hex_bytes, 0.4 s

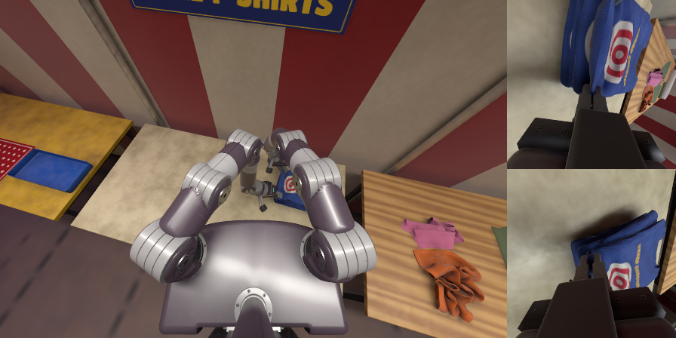R 163 880 496, 41 91 -10, 87 -42 -24, 11. L 126 880 350, 67 74 7, 73 -66 -18, 8. Base. Head 0 60. Camera 967, 0 87 50, 100 0 0

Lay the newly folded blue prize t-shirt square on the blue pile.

8017BA7EA8107F57FBC3480B7CE7D88107FA800A12800800800800800
